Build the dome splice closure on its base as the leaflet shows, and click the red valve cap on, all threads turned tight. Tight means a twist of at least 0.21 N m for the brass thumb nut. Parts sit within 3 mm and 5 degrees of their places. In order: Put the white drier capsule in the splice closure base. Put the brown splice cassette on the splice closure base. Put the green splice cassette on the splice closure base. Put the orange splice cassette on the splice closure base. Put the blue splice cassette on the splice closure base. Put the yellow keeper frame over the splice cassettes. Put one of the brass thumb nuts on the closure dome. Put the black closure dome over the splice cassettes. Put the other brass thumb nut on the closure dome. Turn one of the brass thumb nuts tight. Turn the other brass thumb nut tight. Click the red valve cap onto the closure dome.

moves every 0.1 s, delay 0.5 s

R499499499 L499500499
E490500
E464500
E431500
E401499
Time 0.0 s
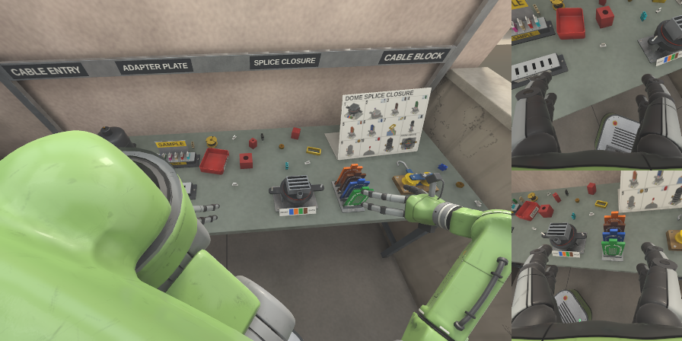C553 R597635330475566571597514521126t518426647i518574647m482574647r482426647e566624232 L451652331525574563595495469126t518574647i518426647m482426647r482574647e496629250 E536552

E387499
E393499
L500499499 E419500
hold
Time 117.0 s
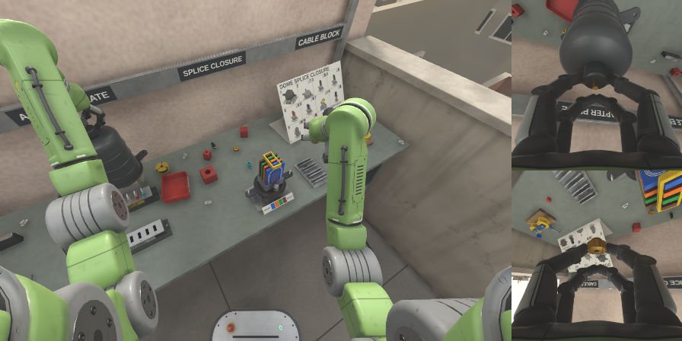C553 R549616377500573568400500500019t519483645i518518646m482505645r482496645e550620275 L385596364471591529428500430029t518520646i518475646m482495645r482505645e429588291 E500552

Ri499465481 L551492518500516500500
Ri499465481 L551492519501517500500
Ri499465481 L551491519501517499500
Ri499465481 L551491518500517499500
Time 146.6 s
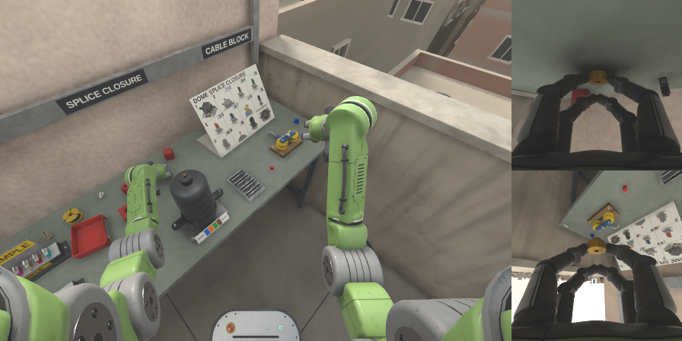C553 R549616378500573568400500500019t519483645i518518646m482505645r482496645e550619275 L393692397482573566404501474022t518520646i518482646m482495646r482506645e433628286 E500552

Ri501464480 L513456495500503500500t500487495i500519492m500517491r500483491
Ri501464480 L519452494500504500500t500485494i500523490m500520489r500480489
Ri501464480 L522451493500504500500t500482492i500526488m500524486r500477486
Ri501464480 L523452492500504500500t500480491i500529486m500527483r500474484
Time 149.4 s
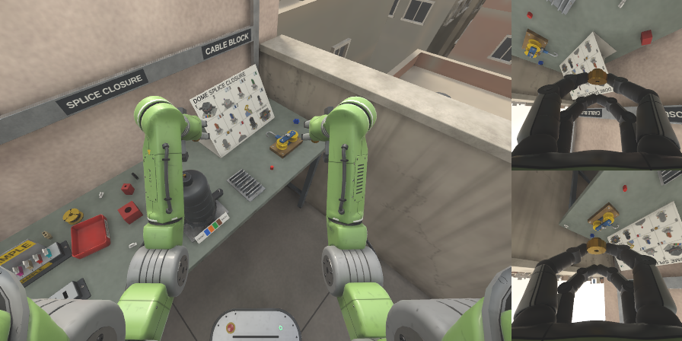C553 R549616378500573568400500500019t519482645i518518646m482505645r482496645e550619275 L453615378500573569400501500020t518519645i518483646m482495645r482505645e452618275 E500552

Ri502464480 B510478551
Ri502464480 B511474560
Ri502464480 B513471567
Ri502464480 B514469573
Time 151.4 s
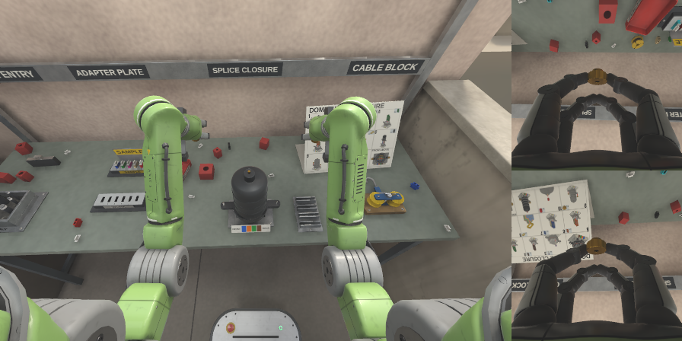C553 R548616378500573568400500500019t518483645i518518646m482505645r482496645e549619275 L453615378500573569400500500020t518519645i518483646m482495645r482505645e451618275 E500552

Ri501465480
Ri501465481
hold
hold
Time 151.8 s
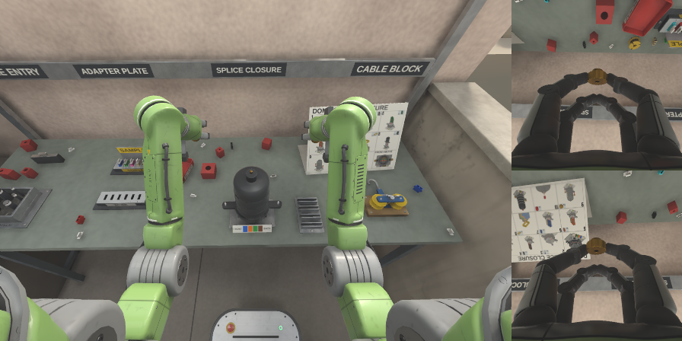C553 R549616378500573568400500500019t518482645i518518646m482505645r482496645e550619276 L453615378500573569400501500020t518519645i518483646m482495645r482505645e452618275 E500552

R498505494500493500500 L500506493500508500500
R497512489500485500500 L500515487500517500500
R496520484501478501500 L500524480500525500500
R495524481501473501500 L500529476500531500500
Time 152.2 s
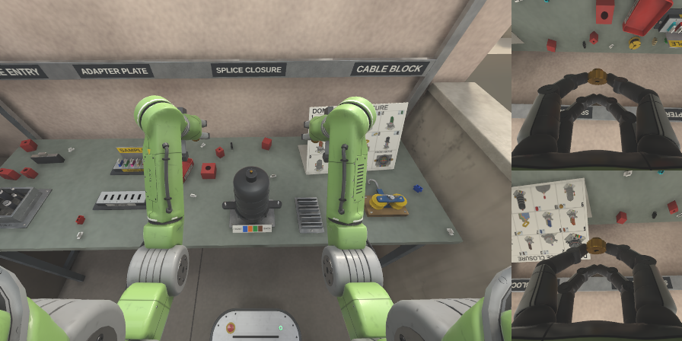C553 R549616378500573568400500500019t518482645i518518646m482505645r482496645e550619275 L453615378500573569400500500020t518519645i518483646m482495645r482505645e452618275 E500552

R495526480501470501500 L501531475500534499500
R495527481501469501500 L501532476500534499500
R494528482500469500500 L501533477500534500500
R494527482500469500500 L501533477500535500500
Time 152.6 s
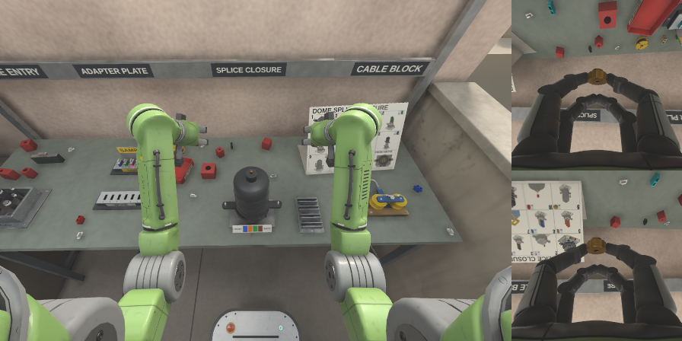C553 R548619375490573568401500486019t518482645i518518646m482505645r482496645e551621273 L453620375511573568401500516020t518519645i518483646m482495645r482505645e450620272 E500552

R494527482500469501500 L501532477500535500500
R494527482500469501500 L502532476499535500500
R493526482501469501500 L502531476499534500500
R493526482501470501500 L502531477500533499500
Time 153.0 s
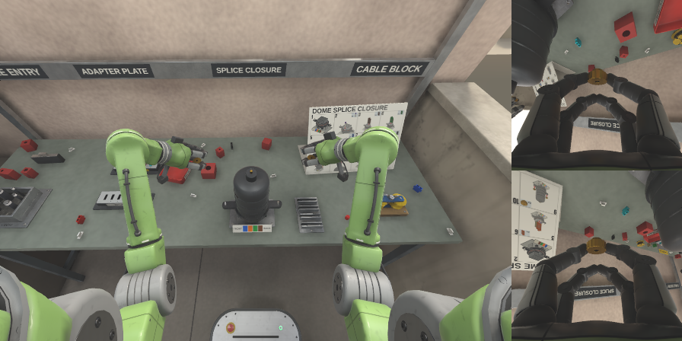C553 R544631367462572558416500445019t518482645i518518646m482505645r482496645e555626267 L455633365542573555420501560020t518519645i518483646m482495645r482505645e446625266 E500552

R493527482500470500500 L502525481500528499500
R493526482500470500500 L502518486500521500500
R494521485500475500500 L502510492500512501500
R496515488500482500500
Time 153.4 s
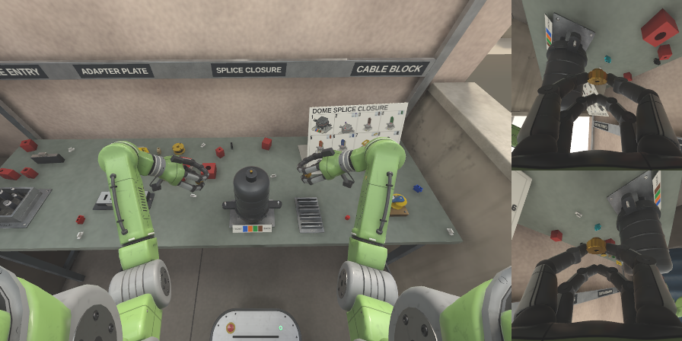C553 R541643359439571535449499414019t519482645i518518646m482505645r482496645e558627267 L456647354563573527460501592020t518519645i518483646m482495645r482505645e442625267 E500552

R498508493500490500500
R499502496
hold
hold
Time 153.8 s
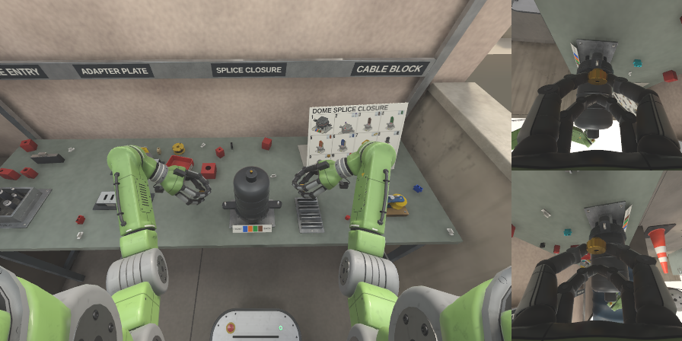C553 R538654351429570507490500400019t519482645i518518646m482505645r482496645e560625273 L457657346569572502496501600020t518519645i518483646m482495645r482505645e440623273 E500552

hold
hold
L499500499
hold
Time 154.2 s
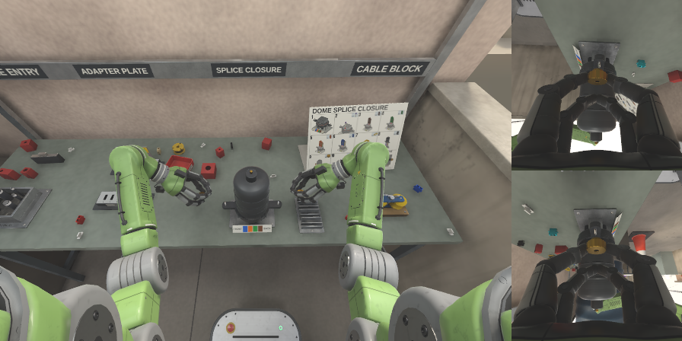C553 R537657348429570498503500400019t519482645i518518646m482505645r482496645e560624276 L457658346569573501497501600020t518519645i518483646m482495645r482505645e440623273 E500552

R500499499
L500499498
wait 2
R491503499 L510503501
R481507499501501500500 L520507502500501500500
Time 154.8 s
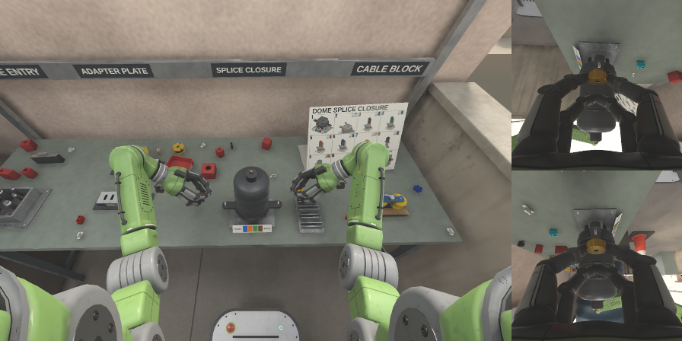C553 R537657348429570498503500400019t519482645i518518646m482505645r482496645e560624276 L457658346569573501497501600020t518519645i518483646m482495645r482505645e440623273 E500552

R477511499 L524510502
R477513499 L524512502
R481512499 L521513501
R484511498 L516512499500500500500
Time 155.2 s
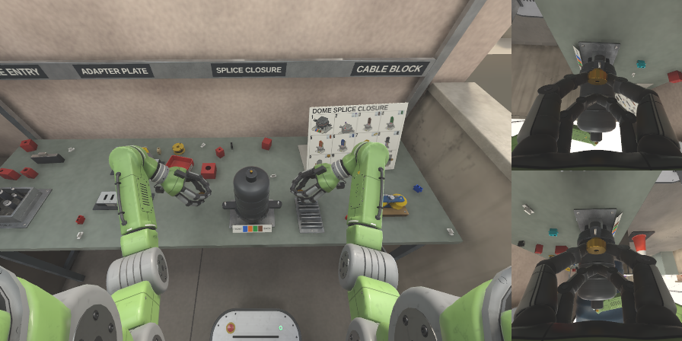C553 R536657349429570498503500400019t519482645i518518646m482505645r482496645e560624276 L457658346569573501497501600020t518519645i518483646m482495645r482505645e440623273 E500552

R488509498 L512509498
R491507499 L509506499
L505503499
hold
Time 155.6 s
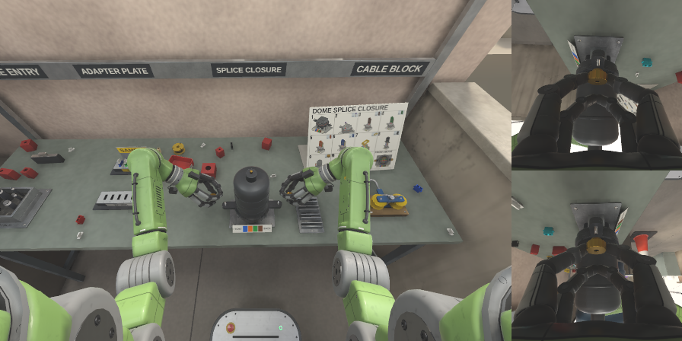C553 R527663349429570499502500400019t519482645i518518646m482505645r482496645e557628274 L467663348569573500498501600020t518519645i518483646m482495645r482505645e443627273 E500552

hold
R499500498t500519492i501471486m500473484r500526484 L501500499t500480491i499529486m500527483r500474484
R497501499t500516494i501475489m500477487r500522487 L503501499500500498500t500483493i499524489m500523487r500478487
R496502499499500500500t500514495i501478491m500480489r500519489 L504501499t500486495i499521492m500520490r500481490
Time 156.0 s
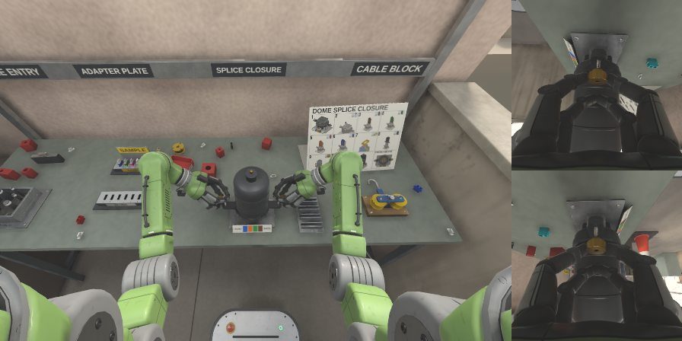C553 R522666349429570499502501400019t519482645i518518646m482505645r482496645e555630273 L472667348569573500498501600020t518519645i518483646m482495645r482505645e445629272 E500552

R496502500t500512496i501481493m500483491r500517491 L503501499500500498500t500487495i499519493m500517491r500483491
R496502499500500501500t500512496i501483494m500484492r500516492 L504501500500500497500t500488496i499517494m500516492r500485493
R495502499500500501500t500511496i501484494m500486493r500514493 L504501500500500497500t500489496i499516494m500515492r500486493
R495502499i501485494 L504501500501500498500t500490497i499515495m500514493r500487494
R496501499t500510497i501486495m500487494r500513494 L504502499501500498500i499514495
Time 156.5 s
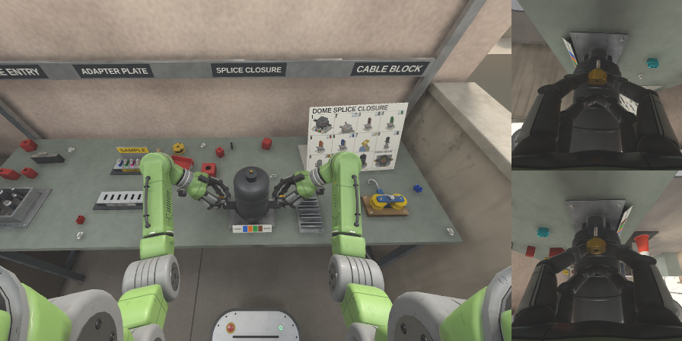C553 R521667349429570499502501400020t519482646i518518646m482505645r482496645e555630273 L473667348570572500498501600020t518519645i518482646m482495645r482505645e445629272 E500552

R497502499i501486495 L503503499i499514495m500513494r500488494
R498503499i501487495m500488494r500512494 L501503499t500490496i499513495
R499504499t500510496i501487495 L500503499i499513495m500512494
R499505499i501487496 L499504499
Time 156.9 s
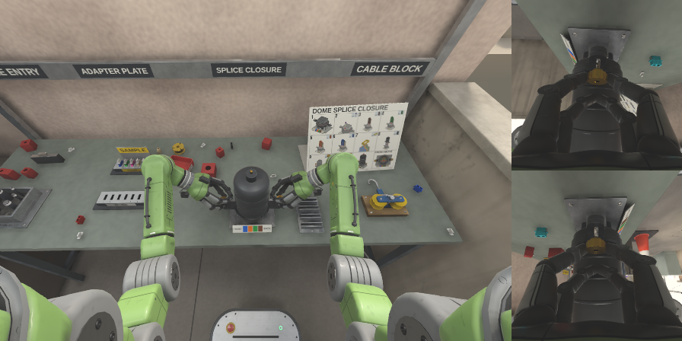C553 R520668349428570498502500400021t519481646i518518646m482506645r482495646e555631273 L474668348572569500498502600021t518519646i518482647m482495646r482505646e445630272 E500552

R499505499i501487496 L499505499t500491497i499513495
R499506499t500509497i501487496m500488495 L499506499
R500499499i501487496 L499499499i499513496r500489495
R499496500
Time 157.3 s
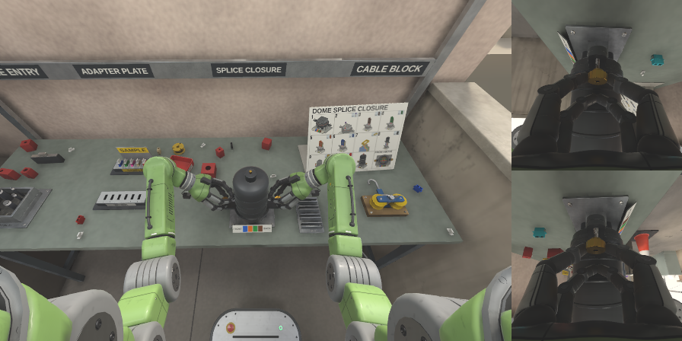C553 R518669349428570498502500400021t519481647i518518646m482506646r482495646e554631273 L475669348573568500498501600022t518520646i518482647m482495646r482506646e445631272 E500552

hold
Li499514495
hold
hold
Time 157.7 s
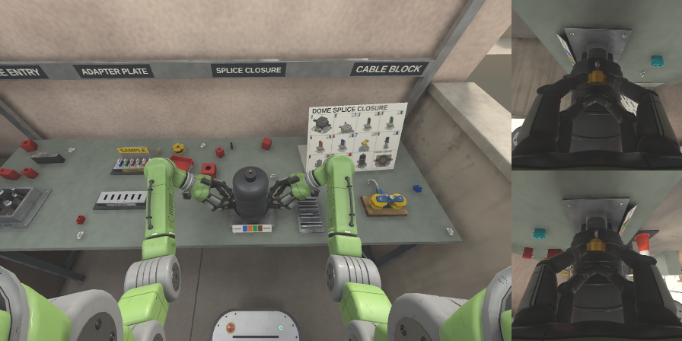C553 R518671349428570498502500400021t518481646i518518646m482506645r482495646e554632274 L475671349574568501498500600022t518519646i518481647m482495646r482506646e445631273 E500552

L500500499
L500502499
L500503499
L500503499
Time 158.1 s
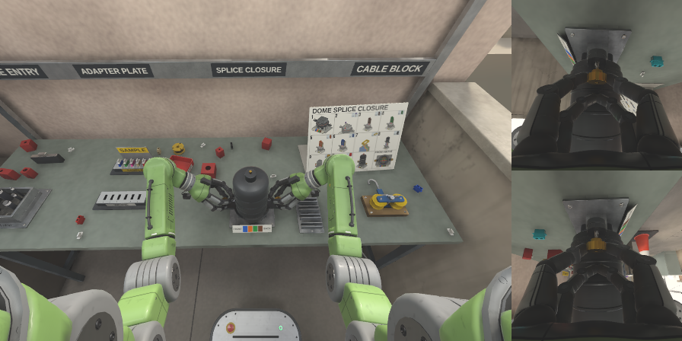C553 R518670349428570498502499400021t518482646i518519647m482506646r482495646e554631273 L475670348573568501498501600022t518519646i518481647m482495646r482506646e445631272 E500552

L500503499
L501504499
L501503499i499513496
L500502499
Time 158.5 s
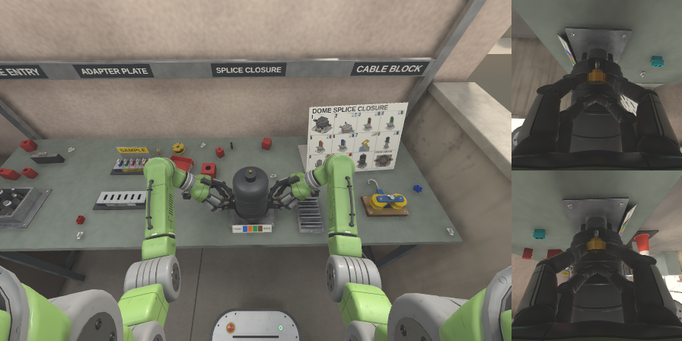C553 R518670349428570498502500400021t518481646i518519647m482506646r482495646e554631273 L475671348573568501498501600022t518519646i518481647m482495646r482506646e445631272 E500552

L500501499499500499500
hold
L501501499500500500500
Lt501492497i499513496
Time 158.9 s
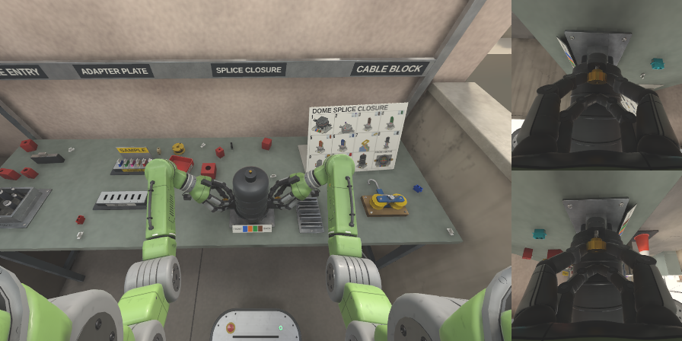C553 R518670349428570498502500400021t518481646i518519647m482506646r482495646e554631273 L475672348573568500498501600022t518519646i518481647m482495646r482506646e445631272 E500552

Li499514495
R499499499 Li499514495
R499497499 Li499514496
R499495499 Li499513496
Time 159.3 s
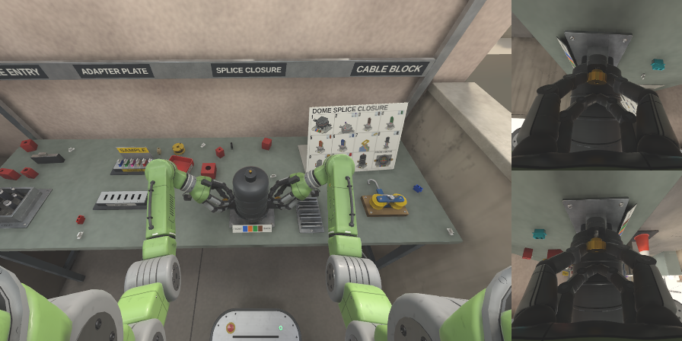C553 R518670349428570498502500400021t518481646i518519647m482506646r482495646e554631273 L475673348574567500498502600021t518519646i518481647m482495646r482506646e445631273 E500552

hold
hold
hold
R500499499500500501500
R501501499499500503500
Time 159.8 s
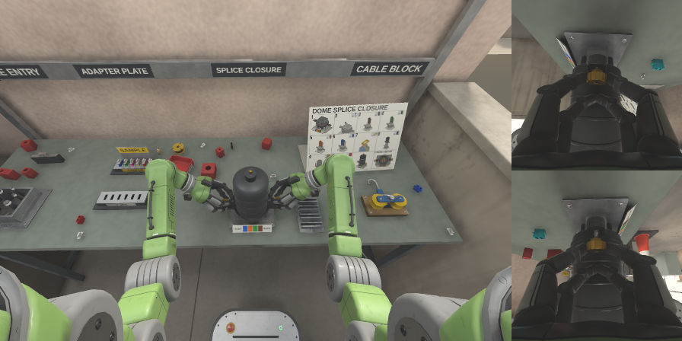C553 R518670349428570498502500400021t518481646i518519647m482506646r482495646e554631273 L475673348574568500498501600021t519518645i518481646m482495646r482506646e445631272 E500552

R501503499499500503500
R502503500500500503500
R502504500500500503500
R502505499500500503500
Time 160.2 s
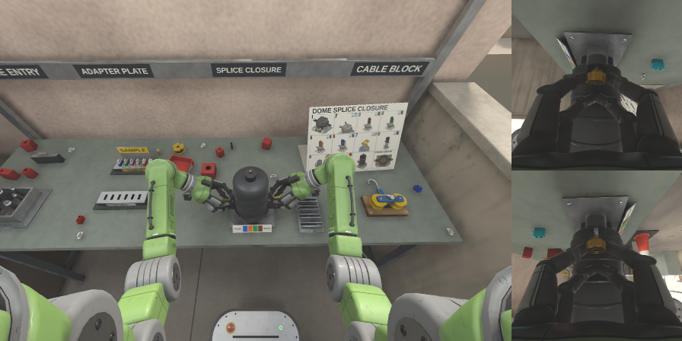C553 R518669349428570498502500400021t518481646i518519647m482506646r482495646e554631273 L475673348574568500498501600021t519518645i518481647m482495646r482506646e445631272 E500552

R502503499
hold
hold
hold
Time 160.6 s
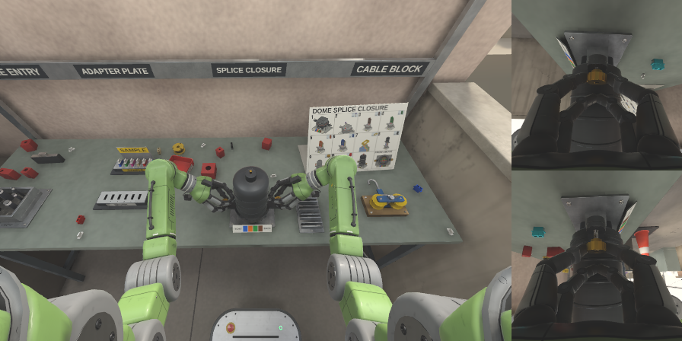C553 R519670349425566498502499400021t518481646i518519647m482506646r482495646e555631274 L476673348574568500498501600021t519518645i518481647m482495646r482506646e445631273 E500552

R500500499
R500501499
R500502499
R500502499
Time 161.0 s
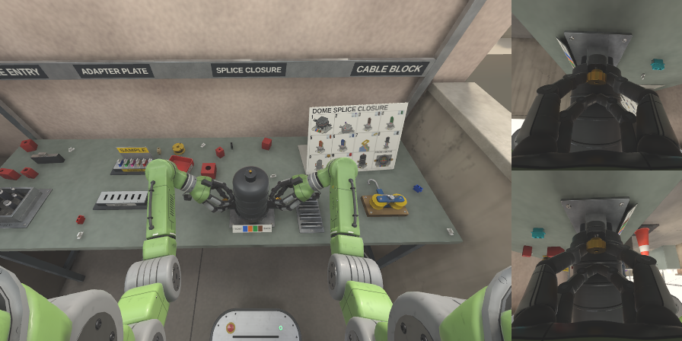C553 R519671349424565498502499400021t518481646i518519647m482506646r482495646e555632274 L475673348574568500498501600021t519518645i518481647m482495646r482506646e445631272 E500552

R501501499
R501502499
hold
hold
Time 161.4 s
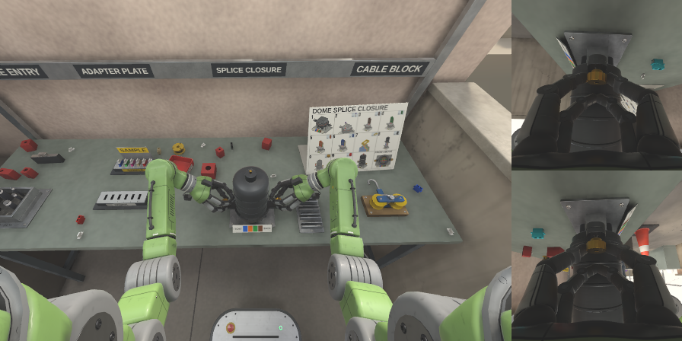C553 R519672349424565498502499400021t518481646i518518647m482506646r482495646e555632274 L475673348574568500498501600021t519518645i518481647m482495646r482506646e445631273 E500552

R501502499499500500500i500488496m500489495r500511495 Lt500493498m500511495
Rt500504499i500494499m500494498r500505498 Lt500497499i500506499m500505498r500495498
R500503499t500499500i500500501m500500501r500500501 L501502499t500501500i500500501m500500501r500500501
R500502499i500501500m500501500r500499500 Li500499500m500499500r500501500
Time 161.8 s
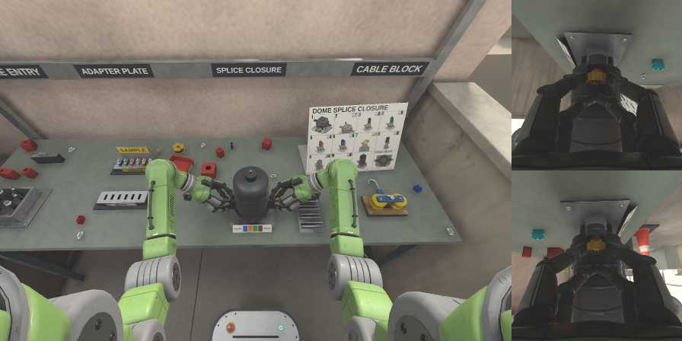C553 R519672349424565498502499400021t518481646i518518646m482506646r482495646e556632274 L476673348574568500498501600021t519518645i518481647m482495646r482506646e445631273 E500552

Rt500498500i500501500m500502500r500499500 L500500499t500502500i500498500m500499500r500502500
Rt500498500i500502499m500502499r500498499 Lt500502500i500498499m500498499r500502499
R500498499t500497499i500503499m500503499r500497499 Lt500503500i500497499m500497499r500503499
R500497499t500495500i500507499m500512500r500488500 L500498498t500505500i500495499m500489500r500511500
R500497499t500497500i500505500m500514501r500485501 L500497499t500504501i500497500m500485501r500514501
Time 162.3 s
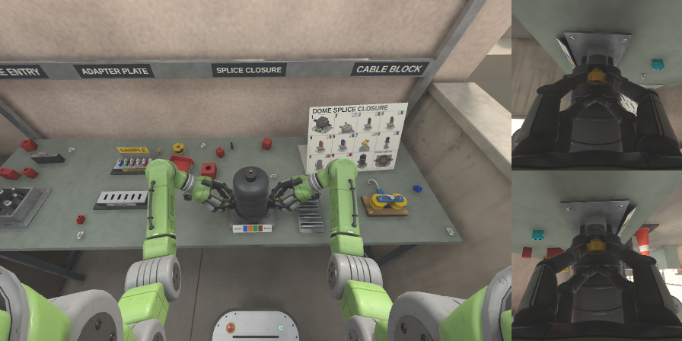C553 R519673349424565497502498400023t518481647i518519647m482507646r482494646e556632274 L476673349574568500498501600023t519519646i518480647m482494646r482506646e445631273 E500552

R500496499t500500501i500502501r500487501 L500496499t500501501i500499501r500512501
R502495499500500501500i500498500 L499496499500500499500t500498500i500501500m500492500
R508497499501501504500 L493497499500500495500t500498500r500503500
R515500499501501508500 L486499499501500490500
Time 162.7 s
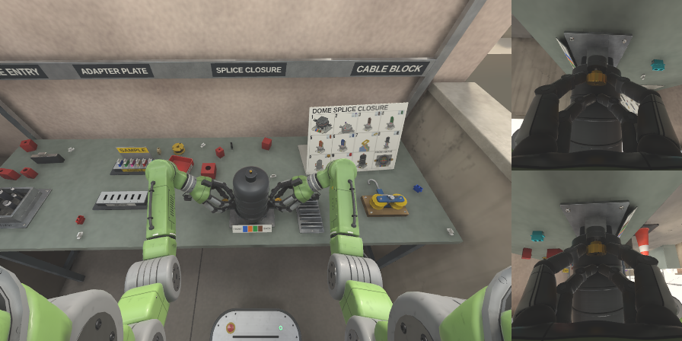C553 R519673349424565497502498400027t518478646i518521647m482509646r482492646e555632274 L475673348574568500498501600028t519522646i518478647m482492646r482509646e445631272 E500552

R519502499501500510500r500499500 L483501499501500487500
R518502500501500510500 L483502499501500488500
R511502499500500506500 L489501499501500493500
hold
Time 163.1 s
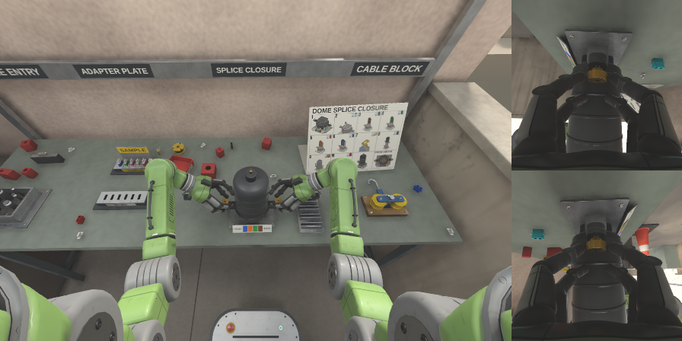C553 R519671349424564497502498400033t518476647i518525647m482522647r482478647e556632274 L475672348574567500498501600033t519525646i518475647m482478647r482522647e445631272 E500552

hold
hold
L500499499
R500499500 L500499498
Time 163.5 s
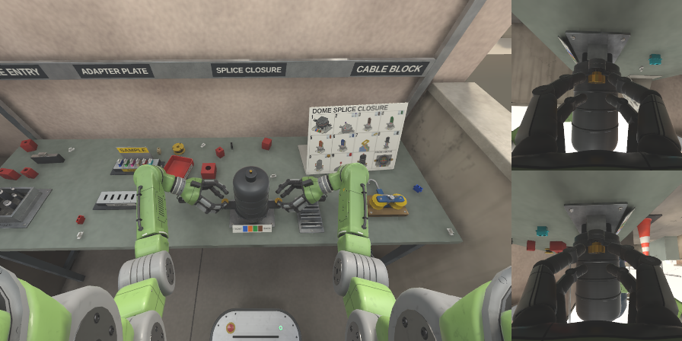C553 R526672349416554499501500400031t518476647i518524646m482523647r482477647e559632275 L469672348584555501499501600031t519523646i518476646m482477646r482523647e441631274 E500552

R500501507 L499500490
R497502513 L500501483
R482500510 L515501487
R469499500 L530500497
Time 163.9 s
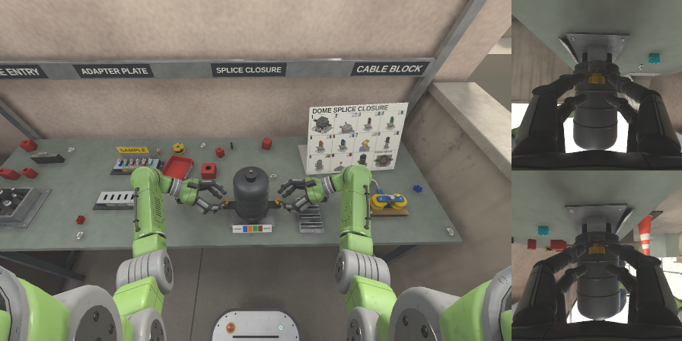C553 R527672349415553499501500400031t518476647i518524646m482523647r482476647e560632275 L468672348585553501499500600031t519523646i518476646m482477646r482523647e440631274 E500552

R474498483 L526500515
R492498470501501501500i500489499 L511501526t499490499
R516500474 L486499522
R531500492i500498500 L470499506t500499500
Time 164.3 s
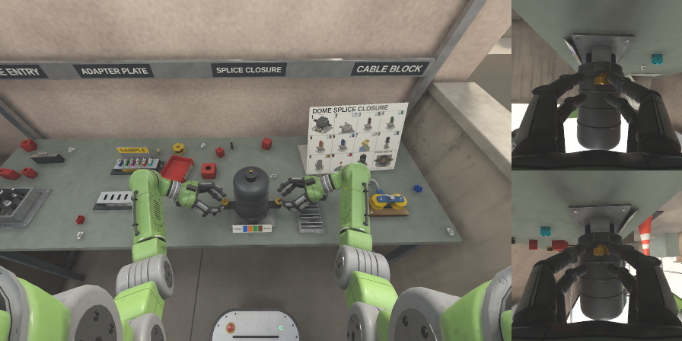C553 R527672352415553498502499400031t518476647i518524646m482523647r482476647e560631278 L468672344585553501498500600031t519523646i518476646m482477646r482523647e441632271 E500552

R525501513t501512497 L475499485i500511498
R508500527t501512497i500501500 L493498470i500510498
R485499523t500503499 L517500474i500503500
R470499505t500499500 L530499492
